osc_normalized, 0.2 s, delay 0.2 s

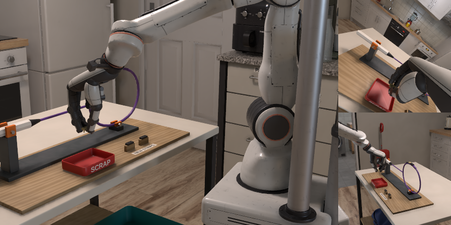R 538 180 137, 1 0 -100, 98 -18 1, 8, tips 21 52 176, 34 80 179, 9 81 178, -14 60 79, -31 60 72. Base. Camera -267 1285 585, 42 -86 -29, -90 -44 1

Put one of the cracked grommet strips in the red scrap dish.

[-0.001, 0.016, -0.097, 0.000, 0.000, 0.000, 1.00, 0.000, 0.000, 0.000, 0.000, 0.000, 0.000, 0.000, 0.000, 0.000, 0.000, 0.000, 0.000, 0.000, 0.000, 0.000, 0.000, 0.000, 0.000]
